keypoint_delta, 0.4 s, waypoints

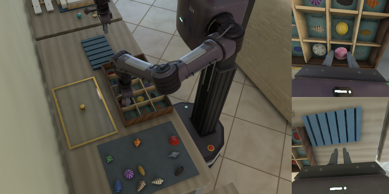R -228 1066 1331, 0 100 0, -37 0 93, 16. L -96 1152 890, 0 100 0, 35 0 -94, 43. Base. Camera 1198, 0 79 62, 100 0 0

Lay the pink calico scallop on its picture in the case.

R500500500 L500509500498500503501500495 B500500500
